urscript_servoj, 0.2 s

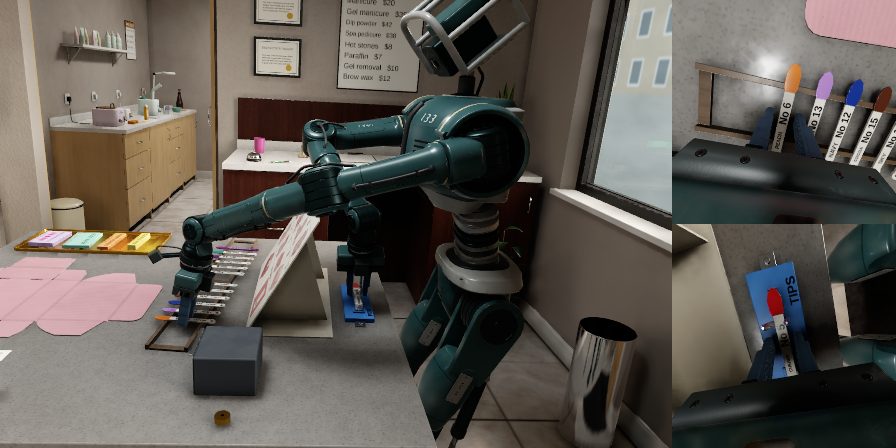R joints 85 -7 -122 106 -96 76 25, 245 6 43, -1 -28 -96, -100 1 1, 27. L joints 76 9 -109 38 -86 56 -154, 637 134 22, 19 -2 -98, -10 -100 0, 28. Torso joints 451. Base. Camera 375 1177 547, -6 -96 -28, -100 4 5
servoj([1.4853, -0.1197, -2.1275, 1.8542, -1.6828, 1.3303, 0.4448]) # right
rq_move(192) # right
servoj([1.3295, 0.1527, -1.9102, 0.6612, -1.5096, 0.9814, -2.6798]) # left
rq_move(189) # left
set_torso([0.451])
set_base([0.000, 0.000, 0.0000])

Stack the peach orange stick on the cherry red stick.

servoj([1.4866, -0.1189, -2.1276, 1.8569, -1.6843, 1.3301, 0.4428]) # right
rq_move(185) # right
servoj([1.3300, 0.1539, -1.9102, 0.6621, -1.5097, 0.9814, -2.6800]) # left
